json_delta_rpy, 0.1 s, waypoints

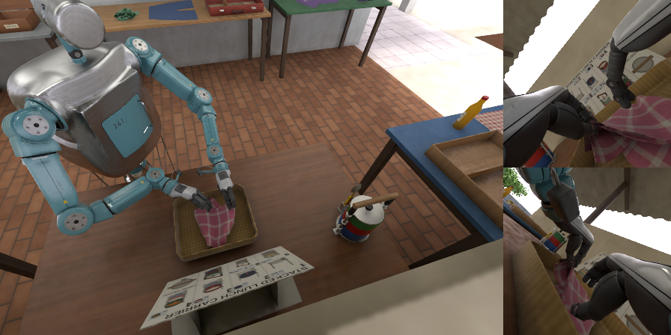R 508 -140 862, 67 -9 -74, 73 -10 67, 45, tips 15 17 124, 21 76 125, 4 77 126. L 606 -107 882, 45 -46 -77, -53 55 -64, 0, tips 15 -38 126, 21 -51 126, 4 -51 126. Base. Camera 824 -481 1664, -21 58 -79, 94 35 1

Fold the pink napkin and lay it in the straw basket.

{"right": {"position": {"x": 1.1, "y": 1.7, "z": 0.4}, "rotation": {"roll": 0.1, "pitch": -0.7, "yaw": -0.5}, "thumb": {"thumb_x": -0.2, "thumb_y": 0.2, "thumb_z": 0.0}, "index": {"index_x": 0.0, "index_y": 0.1, "index_z": 0.0}, "middle": {"middle_x": 0.0, "middle_y": 0.1, "middle_z": 0.0}}, "left": {"position": {"x": 1.3, "y": 1.1, "z": -1.2}, "rotation": {"roll": 0.0, "pitch": 0.0, "yaw": 0.4}, "thumb": {"thumb_x": 3.9, "thumb_y": -31.0, "thumb_z": -13.8}, "index": {"index_x": -2.3, "index_y": 21.2, "index_z": -10.1}, "middle": {"middle_x": 0.5, "middle_y": 9.6, "middle_z": -5.4}}, "base": {"forward": 0.0, "left": 0.2, "turn_left": 0.0}}
